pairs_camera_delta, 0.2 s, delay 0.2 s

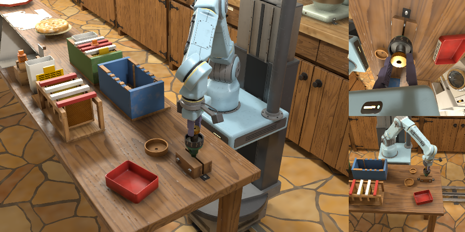R 51 44 1223, 0 84 54, -52 46 -72, 30. Base. Camera 1657, 0 -85 -53

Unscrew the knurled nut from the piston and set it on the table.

position x=+13 y=+1 z=-1 rotation rx=+0.2 ry=-44.2 rz=-28.5 grip=-30 | base forward=+0 left=+0 turn_left=+0.0
